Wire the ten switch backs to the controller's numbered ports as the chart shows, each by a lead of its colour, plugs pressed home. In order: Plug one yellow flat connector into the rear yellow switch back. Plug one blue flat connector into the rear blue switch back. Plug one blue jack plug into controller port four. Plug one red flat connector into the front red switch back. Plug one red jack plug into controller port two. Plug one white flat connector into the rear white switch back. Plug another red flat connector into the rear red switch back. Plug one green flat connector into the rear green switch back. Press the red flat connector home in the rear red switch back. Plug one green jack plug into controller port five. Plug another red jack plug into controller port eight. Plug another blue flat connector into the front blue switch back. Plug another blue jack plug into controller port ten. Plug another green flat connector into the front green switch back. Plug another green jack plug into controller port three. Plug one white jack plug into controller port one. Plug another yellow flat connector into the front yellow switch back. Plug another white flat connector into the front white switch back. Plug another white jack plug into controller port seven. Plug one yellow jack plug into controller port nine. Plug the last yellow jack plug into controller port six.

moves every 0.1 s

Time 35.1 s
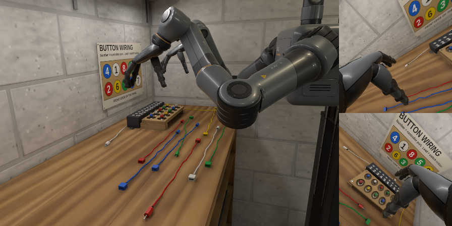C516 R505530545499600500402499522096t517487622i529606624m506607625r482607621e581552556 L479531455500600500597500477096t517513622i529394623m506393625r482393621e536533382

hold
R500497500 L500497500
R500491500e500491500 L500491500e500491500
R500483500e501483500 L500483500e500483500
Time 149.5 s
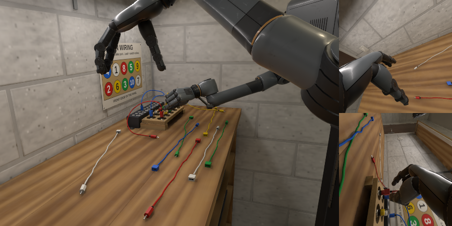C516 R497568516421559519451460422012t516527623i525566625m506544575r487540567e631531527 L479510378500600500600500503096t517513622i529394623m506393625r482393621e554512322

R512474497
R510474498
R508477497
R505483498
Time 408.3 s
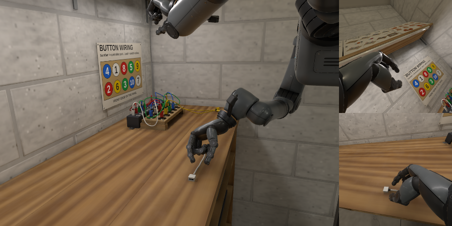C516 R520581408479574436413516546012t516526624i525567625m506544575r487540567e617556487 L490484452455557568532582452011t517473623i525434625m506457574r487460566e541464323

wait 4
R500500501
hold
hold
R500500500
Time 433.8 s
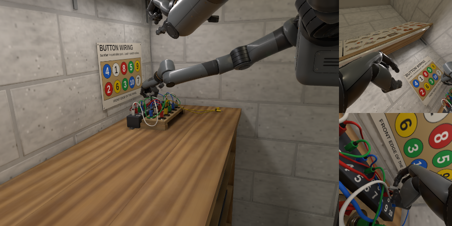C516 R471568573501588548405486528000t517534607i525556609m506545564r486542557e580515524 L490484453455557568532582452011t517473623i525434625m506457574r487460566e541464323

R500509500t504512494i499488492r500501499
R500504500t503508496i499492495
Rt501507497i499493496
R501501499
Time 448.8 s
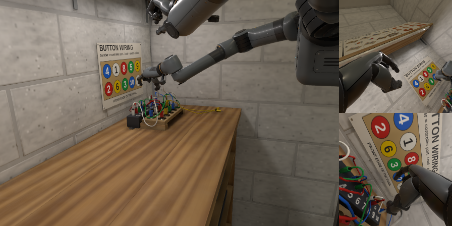C516 R472550560488576563410464526043t517505619i527587620m506544575r487540567e585496537 L490484452455557568532582452011t517473623i525434625m506457574r487460566e541464323

R500490500t500501500
R500495500
hold
hold
R500500500
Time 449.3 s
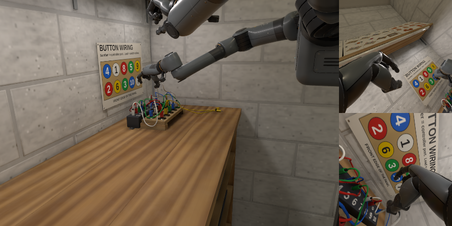C516 R472548560488576563410464526043t517506619i527587620m506544575r487540567e586495538 L490484452455557568532582452011t517473623i525434625m506457574r487460566e541464323

L500500499
hold
R500500499
hold
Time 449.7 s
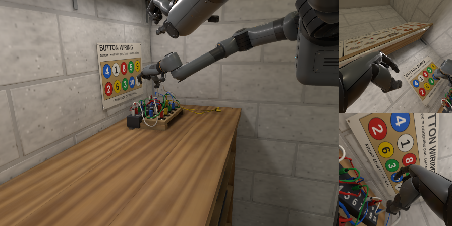C516 R472548560488576563410464526043t517506619i527587620m506544575r487540567e586495538 L490484452455557568532582452011t517473623i525434625m506457574r487460566e541463323

hold
R501500499
R501500498
R500500496
R500501491
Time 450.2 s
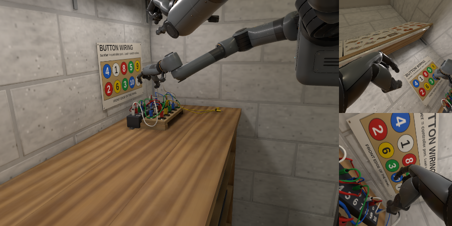C516 R472548559488576563410464526043t517506619i527587620m506544575r487540567e585495538 L490484452455557568532582452011t517473623i525434625m506457574r487460566e541463323

R500502487e496498498 L500500500
R500502483499500500500
R499501480497500501500
R500500478495500502500
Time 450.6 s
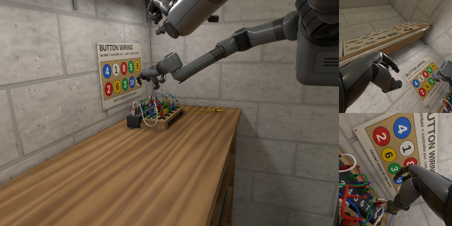C516 R472549553488577563410464527043t517506619i527587620m506544575r487540567e584495537 L490484452455557568532582452011t517473623i525434625m506457574r487460566e541464323

R500498478493500503500
R501497481492500503500
R501497484492500502500
R500498489494500502500
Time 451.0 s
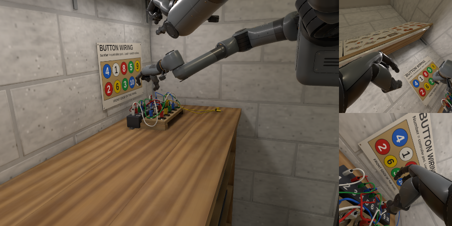C516 R471548543484583553412464531043t517506619i527587620m506544575r487540567e585495537 L490484452455557568532582452011t517473623i525434625m506457574r487460566e541464323

R500499493496500502500
hold
hold
hold
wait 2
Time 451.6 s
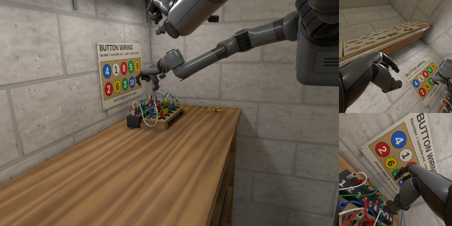C516 R471548541483585550413464532043t517506619i527587620m506544575r487540567e586496538 L490484452455557568532582452011t517473623i525434625m506457574r487460566e541464323

Re503512499
Re506527496
Re507535493
R501501501e506536490
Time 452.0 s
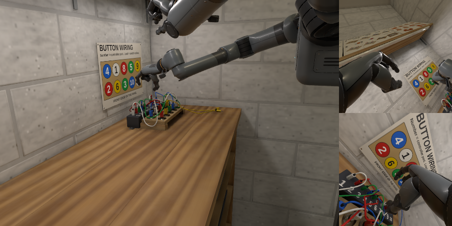C516 R471547541483585550413464532043t517506619i527587620m506544575r487540567e587505536 L490484452455557568531582452011t517473623i525434625m506457574r487460566e541463323

R501501501500500499500e505536486
R501501501e504535483
R501501501e503533480
R501501500e502532477
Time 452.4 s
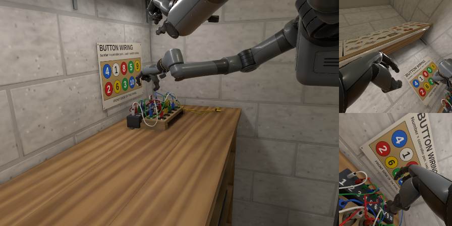C516 R471548541483585549412464532043t517506619i527587620m506544575r487540567e589520529 L490484452455557568532582452011t517473623i525434625m506457574r487460566e541464323

R501501501e501530474
Re499528471
R501501500500500500500e498525469
R501502500e496521467
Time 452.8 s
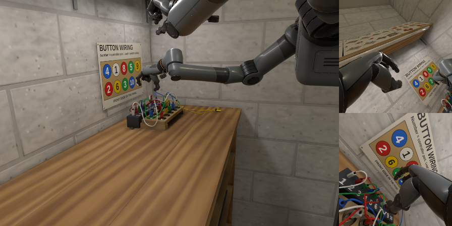C516 R471547541483585549412464532043t517506619i527587620m506544575r487540567e589532517 L490484452455557568532582452011t517473623i525434625m506457574r487460566e541464323

Re495518465
R500501499e494515464
R501502499e493511465
Re495506476
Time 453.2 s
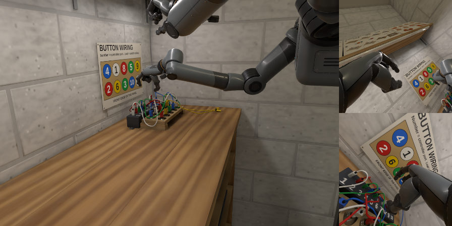C516 R471547541482585549412464532043t517506619i527587620m506544575r487540567e586539501 L490484452455557568532582452011t517473623i525434625m506457574r487460566e541463323

R501501500
hold
hold
hold
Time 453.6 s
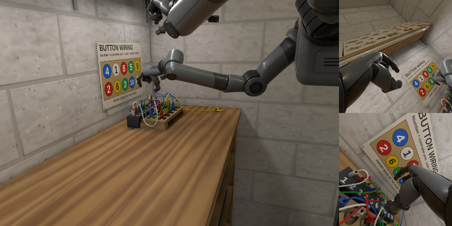C516 R472548541482585550413463532043t517506619i527587620m506544575r487540567e586539499 L490484452455557568532582452011t517473623i525434625m506457574r487460566e541463323

R501494497e501499506
R502487492500499501500e503498512
R505477485499496503500e508499519
R509468478499494505500e513499524
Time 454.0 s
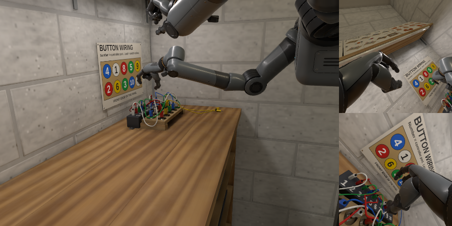C516 R472542538480585549413462530043t517506619i527587620m506544575r487540567e588539504 L490484452455557568532582452011t517473623i525434625m506457574r487460566e541464323

R513460469498491508500e515503517
R515456463497488510500e514506506
R516453460497486511500
R516453461496486511500
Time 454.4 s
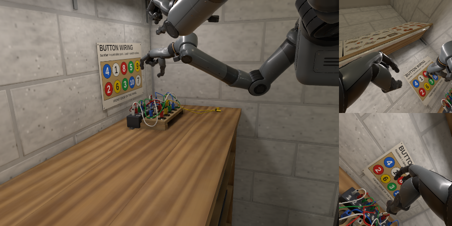C516 R478524523460582542415450517043t517506619i527587620m506544575r487540567e594541508 L490484452455557568531582452011t517473623i525434625m506457574r487460566e541463323

R516452461496485512500
R516453462495485512500
R516453462494485512500
R516454462494485512500
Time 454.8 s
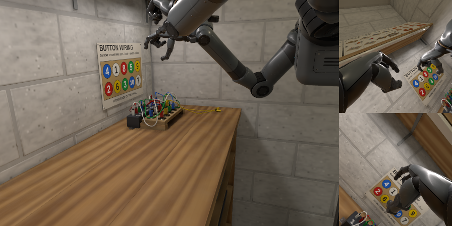C516 R484503505439575525423436503043t517506619i527587620m506544575r487540567e596543507 L490484452455557568532582452011t517473623i525434625m506457574r487460566e541463323

R515454461494485512500
R515454461494485511500
R515453461494485510500e490491506
R514453462493486510500e488486515
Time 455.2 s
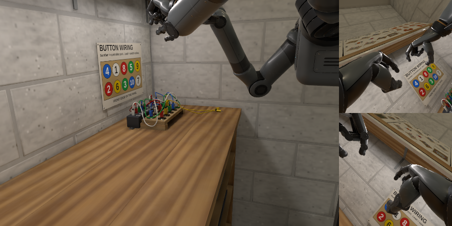C516 R491483487424565503435424493043t517506619i527587620m506544575r487540567e593541507 L490484452455557568532582453011t517473623i525434625m506457574r487460566e541463323

R514455463494489508500e483484508
R514455463495491506500e476482499
R512459465497494504500e475479499
R510466470499497502500e477476505
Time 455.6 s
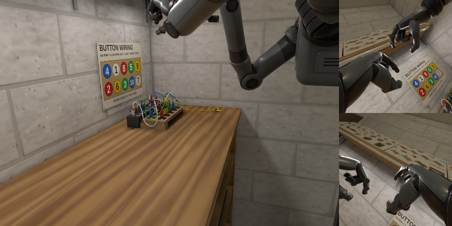C516 R496464471419557488443418491043t517506619i527587620m506544575r487540567e584533509 L490484452455557568532582452011t517473623i525434625m506457574r487460566e541464323

R507476480e483480505
R504486489
R502493496
hold
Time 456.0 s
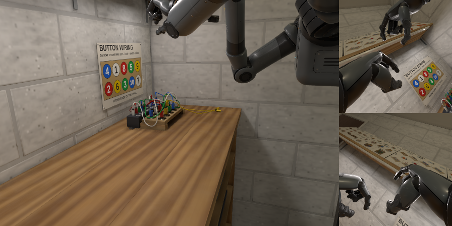C516 R498456465419557487444418490043t517506619i527587620m506544575r487540567e578527510 L490484452455557568532582452011t517473623i525434625m506457574r487460566e541463323

R500500500
hold
hold
Re498506487
Re497512474
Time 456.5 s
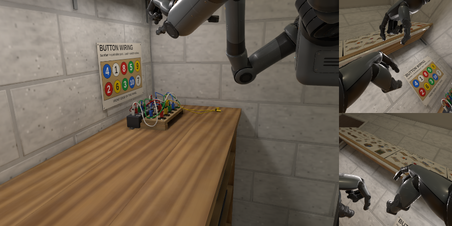C516 R498456465419557487444418490043t517506619i527587620m506544575r487540567e578528507 L490484452455557568532582452011t517473623i525434625m506457574r487460566e541463323

R500501500e497512468
R500501499e497511467
Re497508471
R500500500500500500500
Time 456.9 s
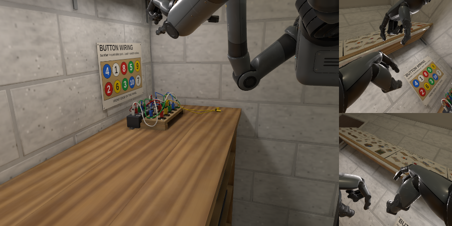C516 R498456464419557487444418490043t517506619i527587620m506544575r487540567e576532494 L490484452455557568532582453011t517473623i525434625m506457574r487460566e541464323

hold
hold
L500500501 B497500504
B489500515
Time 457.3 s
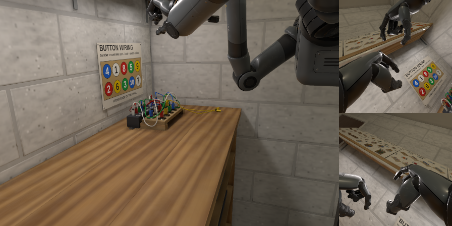C516 R498457465419557487444418490043t517506619i527587620m506544575r487540567e577532493 L490484452454557568532582452011t517473623i525434625m506457574r487460566e542464323

B478499530
B467499545
R506497494 L506497494 B458498556
B452497564
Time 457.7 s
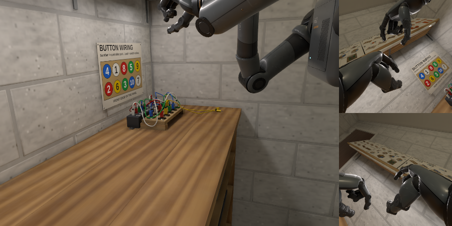C516 R508457439422557475446418482043t517506619i527587620m506544575r487540567e580532482 L502484425445557561538582458011t517473623i525434625m506457574r487460566e567464308

B447497570
R501500501 L501499501500499500500 B445497570
B447497568
B452497564
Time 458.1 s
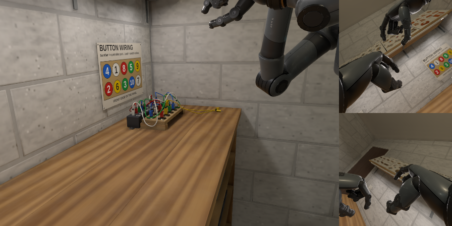C516 R529456406428557459451418471043t517506619i527587620m506544575r487540567e590532463 L526484391433557547547582467011t517473623i525434625m506457574r487460566e614463291

B458498555
L497501502 B467498542
R495502504 B477499529
L495502503 B488499513
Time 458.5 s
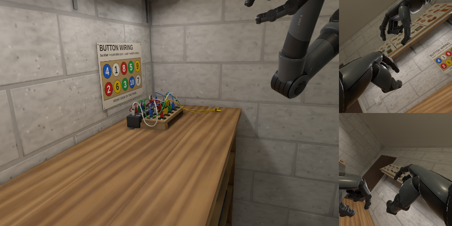C516 R544456390434556451455417465043t517506619i527587620m506544575r487540567e598532452 L543484375427557539550582473011t517473623i525434625m506457574r487460566e646463285

R494502504 L495502503 B497500499
B501500490
B501500481
R500500500 L500500500500501500500 B500500473
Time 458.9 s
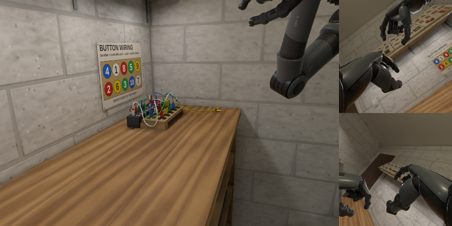C516 R542457396432557454454418467043t517506619i527587620m506544575r487540567e600532454 L540484381430557542549582471011t517473623i525434625m506457574r487460566e643464286

R503498501 L502499501 B500500465
L502499502 B500500458
B500500450
R498501502 B500500443
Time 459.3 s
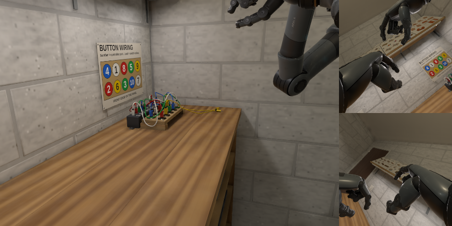C516 R542456414426557463450418474043t517506619i527587620m506544575r487540567e606532463 L538484399436557552544582464011t517473623i525434625m506457574r487460566e628464291

B500500436
B500500432
L502499502 B500500427
B500500422
